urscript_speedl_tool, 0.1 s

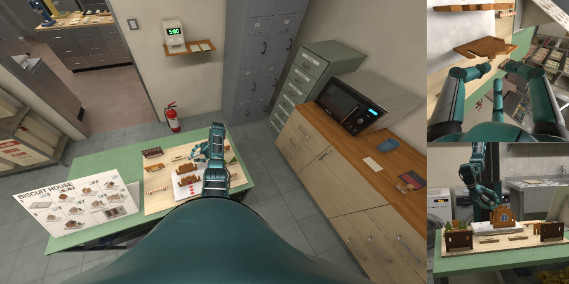R -119 721 417, -78 63 -8, -61 -71 35, 30, tips 0 -24 153, 20 12 152, -20 11 152. Base. Camera 900, 0 81 59, 100 0 0

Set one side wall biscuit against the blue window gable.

speedl(in_tool([-0.068, 0.218, 0.100, -0.21, -0.71, 0.95]), a=5)
rq_move(203)
set_thumb([0.000, 0.000, 0.000])
set_index([0.000, 0.000, 0.000])
set_middle([0.000, 0.000, 0.000])
set_base([0.000, 0.000, 0.00])
